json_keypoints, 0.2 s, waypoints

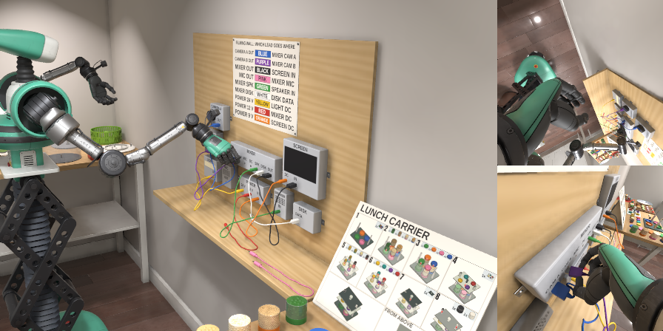R 636 -441 218, 50 2 -87, 14 -99 6, 8, tips 15 31 107, 19 61 110, 6 45 62, -10 44 56, -23 42 51. L 406 253 408, 35 -91 -21, -10 -25 96, 20, tips 15 -29 124, 21 -64 125, 4 -65 125, -12 -65 122, -28 -67 109. Base. Camera -285 -2025 737, 51 82 -28, 85 -53 1
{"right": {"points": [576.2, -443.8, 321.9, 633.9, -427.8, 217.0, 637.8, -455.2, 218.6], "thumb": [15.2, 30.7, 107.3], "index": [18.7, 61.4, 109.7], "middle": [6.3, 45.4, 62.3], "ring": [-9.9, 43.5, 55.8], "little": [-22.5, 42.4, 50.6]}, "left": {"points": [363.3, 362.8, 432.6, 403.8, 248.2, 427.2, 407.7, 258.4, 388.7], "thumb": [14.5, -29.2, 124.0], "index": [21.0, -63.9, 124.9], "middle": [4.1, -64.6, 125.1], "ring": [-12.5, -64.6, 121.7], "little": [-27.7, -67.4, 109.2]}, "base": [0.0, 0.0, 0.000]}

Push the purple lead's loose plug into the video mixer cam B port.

{"right": {"points": [575.5, -445.2, 320.6, 633.9, -430.7, 216.2, 636.3, -450.6, 216.7], "thumb": [20.6, 56.6, 91.3], "index": [23.3, 36.3, 90.7], "middle": [6.3, 45.4, 62.4], "ring": [-10.0, 43.5, 55.9], "little": [-22.2, 42.4, 50.6]}, "left": {"points": [363.8, 362.7, 432.5, 404.3, 248.1, 427.2, 408.1, 258.3, 388.4], "thumb": [14.6, -29.0, 124.0], "index": [21.0, -64.0, 124.9], "little": [-27.6, -67.2, 109.2]}}
